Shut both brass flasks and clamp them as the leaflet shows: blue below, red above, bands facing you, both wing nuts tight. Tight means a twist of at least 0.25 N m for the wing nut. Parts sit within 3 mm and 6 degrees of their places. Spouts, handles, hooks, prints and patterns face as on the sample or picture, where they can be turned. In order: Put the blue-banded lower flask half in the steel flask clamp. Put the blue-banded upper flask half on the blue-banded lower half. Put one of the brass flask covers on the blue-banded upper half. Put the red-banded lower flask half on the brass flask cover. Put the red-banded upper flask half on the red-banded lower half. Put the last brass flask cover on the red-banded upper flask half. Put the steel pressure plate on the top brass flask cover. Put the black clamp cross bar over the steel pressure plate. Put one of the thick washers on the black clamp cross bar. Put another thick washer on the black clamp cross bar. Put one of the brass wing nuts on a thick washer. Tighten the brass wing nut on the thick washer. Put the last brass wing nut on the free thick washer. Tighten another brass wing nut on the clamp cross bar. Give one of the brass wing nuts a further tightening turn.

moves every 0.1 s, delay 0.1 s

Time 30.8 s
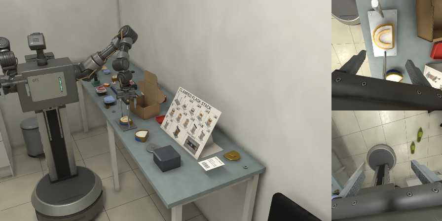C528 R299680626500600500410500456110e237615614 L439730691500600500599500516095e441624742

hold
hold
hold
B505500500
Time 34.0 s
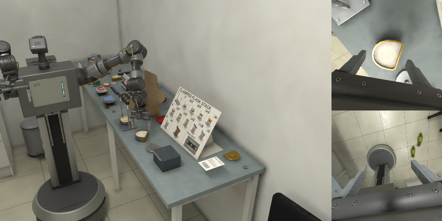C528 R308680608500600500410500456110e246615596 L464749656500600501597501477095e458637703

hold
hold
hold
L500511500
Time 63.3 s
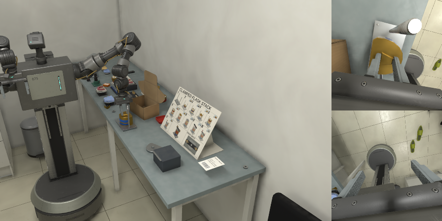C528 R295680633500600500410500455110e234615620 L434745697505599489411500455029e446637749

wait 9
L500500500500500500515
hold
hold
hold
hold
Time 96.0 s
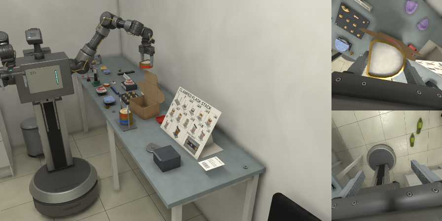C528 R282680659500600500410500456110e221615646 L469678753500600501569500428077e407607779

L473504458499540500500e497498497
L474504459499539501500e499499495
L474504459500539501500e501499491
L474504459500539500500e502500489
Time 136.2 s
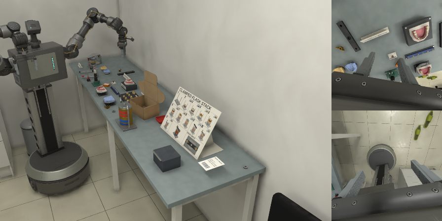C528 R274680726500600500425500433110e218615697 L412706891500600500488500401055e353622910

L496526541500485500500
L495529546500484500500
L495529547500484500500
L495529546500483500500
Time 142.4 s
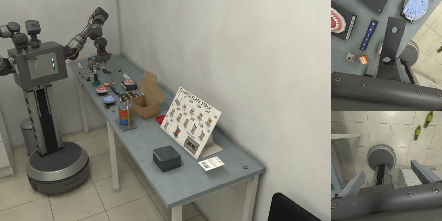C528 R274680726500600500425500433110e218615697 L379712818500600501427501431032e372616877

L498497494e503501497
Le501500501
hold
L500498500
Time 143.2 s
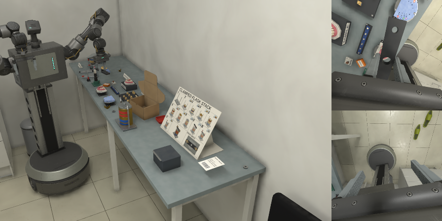C528 R272679725500600500423500436110e216615697 L379711811500600500424500435032e376617871

R499501496 L499499495 B516499439
R498501497 B516499439
L498498500500501500500 B514499446
B511499458
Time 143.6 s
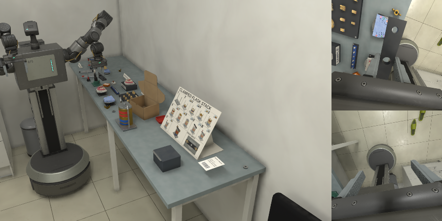C528 R259680716500600500413500450110e200615700 L380712782500600500414500450032e386617844

L500498503 B506500477
B504500494
R501499502 L501499503 B510500501
B521500502
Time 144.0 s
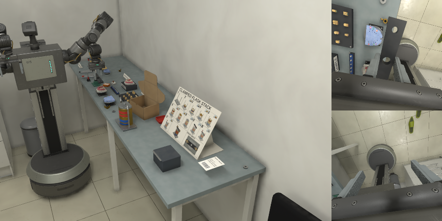C528 R254680714500600500411500455110e192615702 L379711773500600500410500456032e390617830

L501499498 B532500501
B541500500
B550500499
B556500498
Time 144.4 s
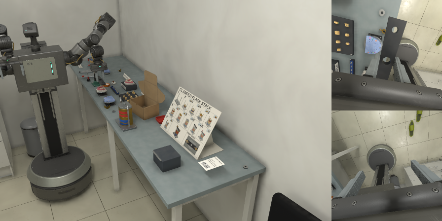C528 R261680702500600500411500455110e198615691 L385711760500600500410500455032e395617820

B562500498
B566500498
B569500499
B569500499
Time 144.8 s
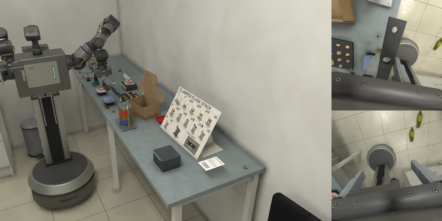C528 R272679678500600500410500456110e209615668 L397711736500600500410500456032e407617797

B569500499
B566500498
B561500499
B556500499
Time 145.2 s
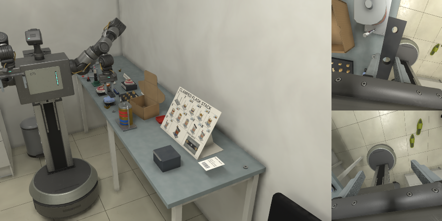C528 R285680652500600500410500456110e221615643 L410712710500600500410500456032e420617771

B549500499
B541500499
B531500499
B520500500
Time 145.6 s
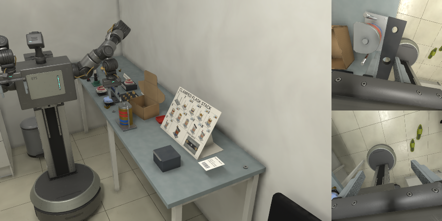C528 R294680633500600500410500456110e231615623 L419712691500600500410500456032e429617751

B510500500
hold
hold
hold
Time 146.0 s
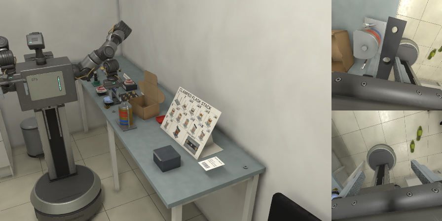C528 R295680631500600500410500456110e233615618 L420711688500600500410500457032e432617746

hold
hold
hold
hold
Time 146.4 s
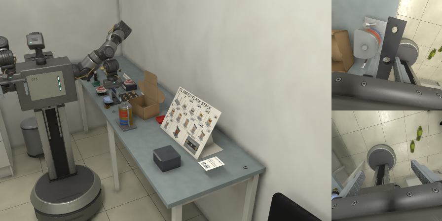C528 R295680631500600500410500456110e233615619 L420712688500600500410500456032e432617746

L510500508
L521502514500499500500
L532505520
L535507523500499500500
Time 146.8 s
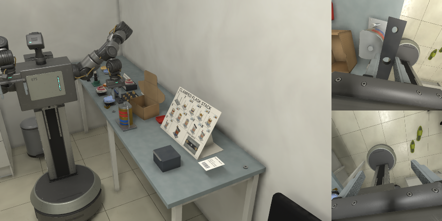C528 R295680631500600500410500456110e233615619 L425712692500600500410500456032e433619749

L525512517
L511516508
L501511501
L499503499
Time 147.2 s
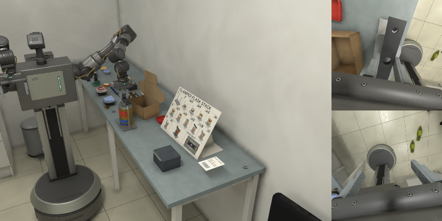C528 R295679631500600500410500456110e233615619 L434718698500600500411500455032e438625756

hold
L499498501500499500500
hold
hold
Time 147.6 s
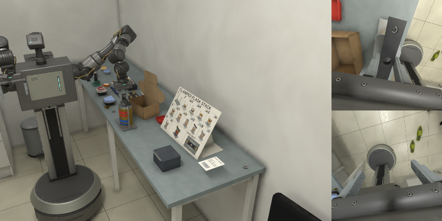C528 R295680631500600500410500456110e233615619 L434719697500600500411500455032e438626755

hold
hold
hold
L500499500
L500500500
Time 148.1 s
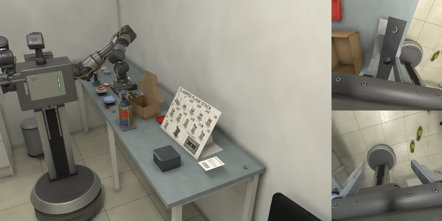C528 R295680631500600500410500456110e233615619 L434719697500600500411500455032e438626755

L500502500
L500504500
L499505500
L500505500
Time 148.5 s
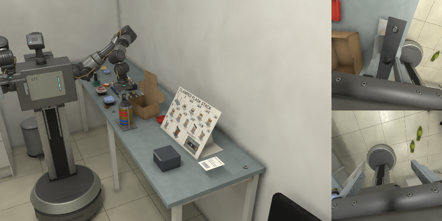C528 R295680631500600500410500456110e233615619 L434720697500600500411500455032e439627755

L500505500
L500505500
L500505500
L500504500
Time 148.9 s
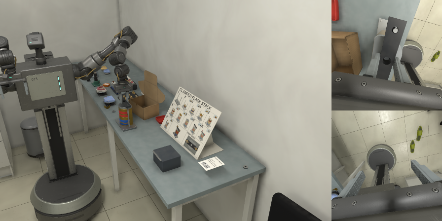C528 R295680631500600500410500456110e233615619 L434723697500600500411500455032e440628754

L500504500
L500505500
L500505500
L500505500
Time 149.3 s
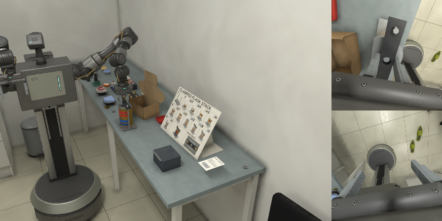C528 R295680631500600500410500456110e233615619 L434725697500600500411500455032e441629753

L500504500
hold
L500499500
hold
hold
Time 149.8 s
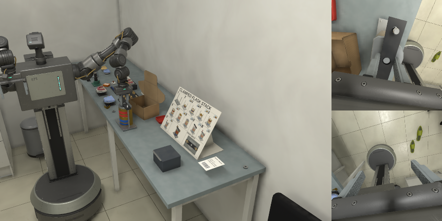C528 R295680631500600500410500456110e233615619 L434726697500600500411500455032e442630753

hold
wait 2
L500500500500500500513
hold
hold
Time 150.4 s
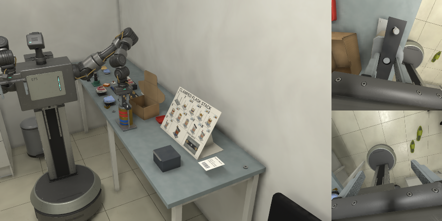C528 R295680631500600500410500456110e233615619 L434726697500600500411500455043e442630753

hold
L499495500
L499484500
L505475505
L518477515
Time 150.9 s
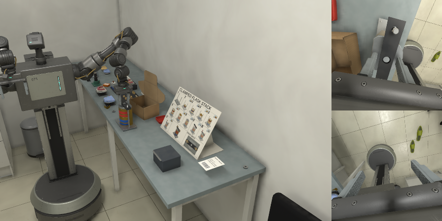C528 R295680631500600500410500456110e233615619 L434724697500600500411500455045e441628754

L531485526
L540496534e498512533
L543503536e495507529
L543505536e495506525
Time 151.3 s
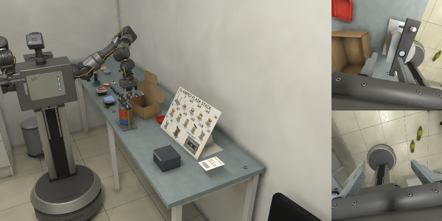C528 R295680631500600500410500456110e233615619 L445717706499600500411499455045e439630765

L539504533e493499517
L531503527e492495510
L522502519
L511501509
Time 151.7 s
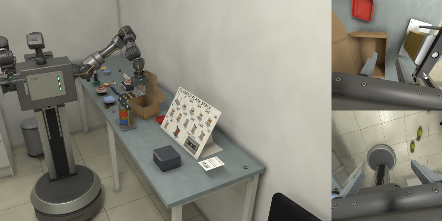C528 R295680631500600500410500456110e233615618 L460719719499600500411499455045e436631773

L504501503500500499500
L501500500
hold
hold
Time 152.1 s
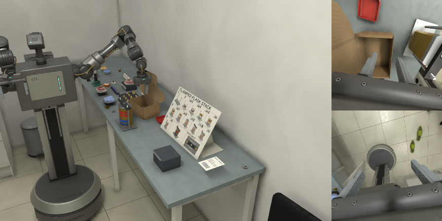C528 R295680631500600500410500456110e233615619 L463719721500600500411500455045e436631774

hold
B501500500
B504500500
B509500500
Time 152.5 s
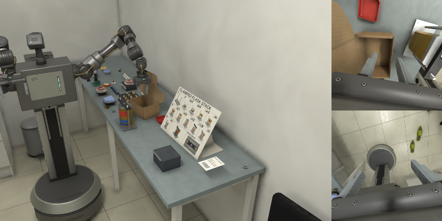C528 R295679631500600500410500456110e233615619 L463719721500600500411500455045e436631774

B516500500
B522500500
B527500500
B532500500
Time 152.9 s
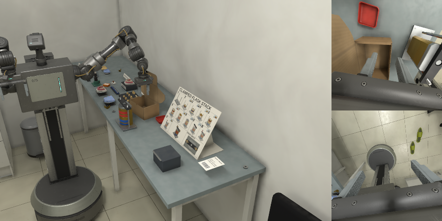C528 R298679624500600500410500456110e236615613 L466719714500600500411500455045e438631769

B538500500
B544500500
B548500500
B551500500
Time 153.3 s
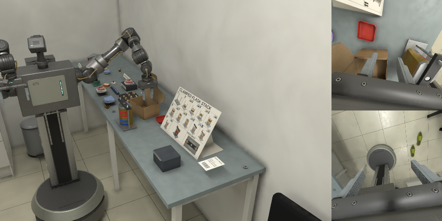C528 R305679610500600500410500456110e243615599 L474719700500600499411500455045e445631754

B556500500
B560500500
B565500501
B567500501
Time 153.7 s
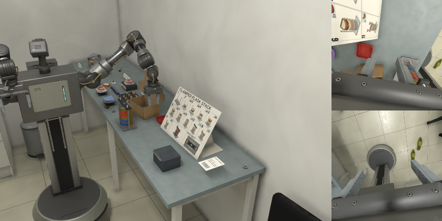C528 R316679588500600500410500456110e253615578 L484719678500600499411500455045e456631733

B569500500
B572500500
B573500500
B576500500
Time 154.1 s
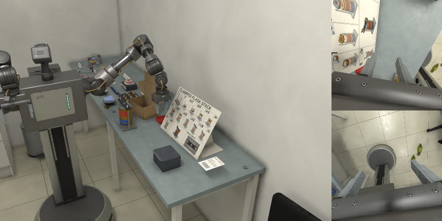C528 R330680561500600500410500456110e266615552 L498719651500600500411500455045e468631708

B576500500
B576500501
B575500501
B575500500
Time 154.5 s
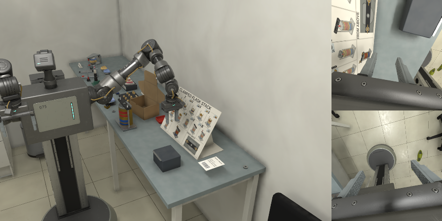C528 R344680531500600500410500456110e280615523 L512719622500600500411500455045e483631679

B576500500
B574500500
B573500501
B570500500
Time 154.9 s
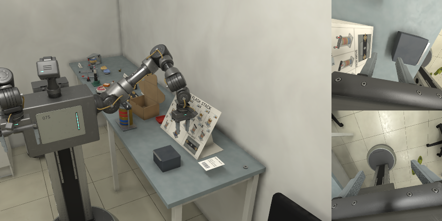C528 R358680503500600500410500456110e294615494 L526719594500600500411500455045e497631650

B567500500
B564500500
B560500501
B555500500
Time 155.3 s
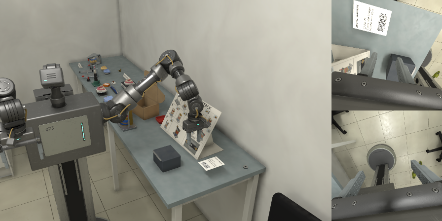C528 R370680478500600500410500456110e307615469 L538719569500600500411500454045e509631625

B552500500
B549500500
B543500501
B538500500
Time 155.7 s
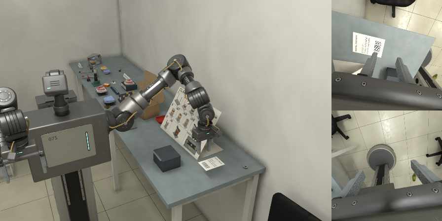C528 R380680459500600500410500456110e317615448 L548719550500600500411500454045e519631605

B532500500
B527500500
B521500500
B515500500
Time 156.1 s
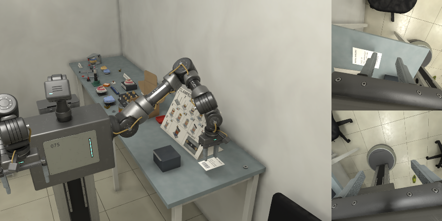C528 R386680447500600500410500456110e324615436 L554719538500600500411500454045e525631592

B509500500
B504500500
hold
hold
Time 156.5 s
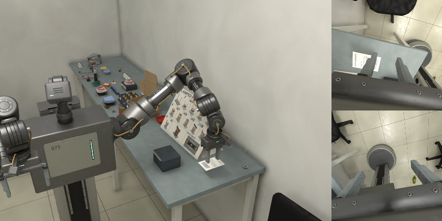C528 R388680444500600500410500456110e326615432 L555719535500600500411500454045e527631588

hold
hold
hold
hold
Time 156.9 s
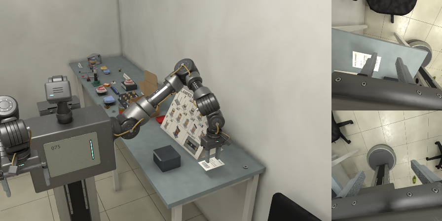C528 R387680444500600500410500456110e326615432 L555719535500600500411500454045e527631588

hold
L509502508
L519504516
L530507524
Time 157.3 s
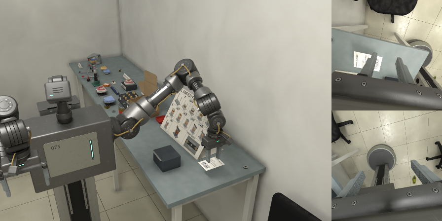C528 R387680444500600500410500456110e326615432 L557720537500600500411500454045e528631588

L537509530
L541510534
L542509535
L542509534
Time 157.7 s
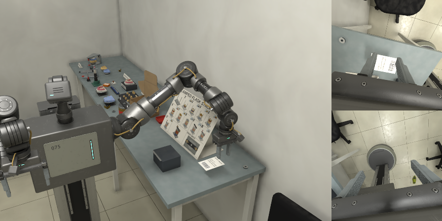C528 R387680444500600500410500456110e326615432 L572723549500600499411499454045e529634590

L542510535
L542510535
L543511535
L542513534
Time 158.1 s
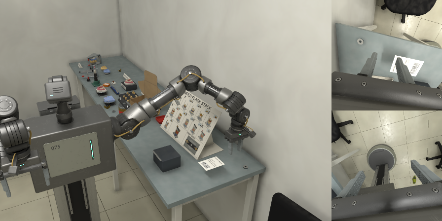C528 R387680444500600500410500456110e326615432 L589727563499600499411499454045e533638587

L541518533
L535527529
L530537524
L520544516
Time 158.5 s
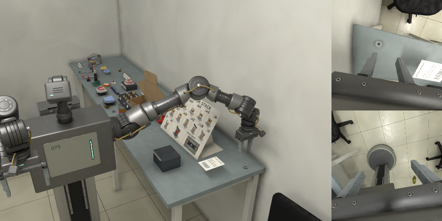C528 R387680444500600500410500456110e326615432 L605736575499600500411499454045e540648580

L512545509
L505538504
L501526501
L500513500
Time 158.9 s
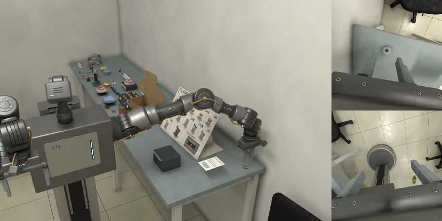C528 R388680444500600500410500456110e326615432 L609752579499600500411499454045e545661577

hold
L500500499
hold
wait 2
L500510500
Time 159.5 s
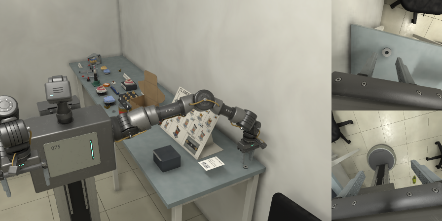C528 R387680444500600500410500456110e326615432 L609754579500600500411500454045e546663577

L500520500
L500525500
L501521500
L501513500
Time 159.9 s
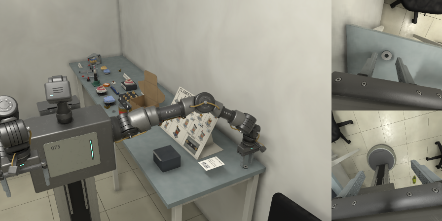C528 R387680444500600500410500456110e326615432 L609761579500600500411500454045e547667577

hold
hold
L499499500500500500465
hold
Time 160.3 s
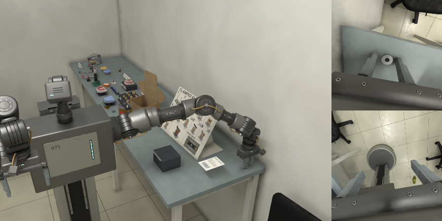C528 R387680444500600500410500456110e326615432 L610764579500600500411500454045e547669577

hold
hold
hold
hold
L500486499
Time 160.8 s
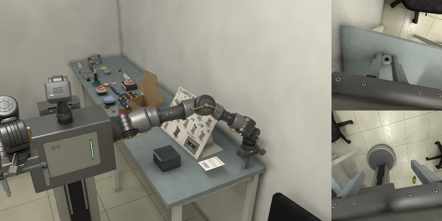C528 R387680444500600500410500456110e326615432 L609764579500600500411500454025e547669577

L499472498
L496456495
L491448491
L484445484e487461506
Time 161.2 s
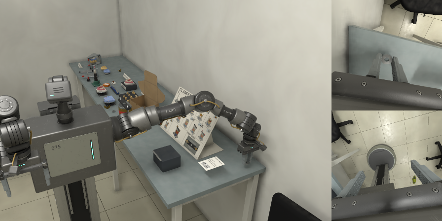C528 R388680444500600500410500456110e326615432 L609755578500600500411500454025e546662577

L478450478
L472458470
L467466465
L463474460
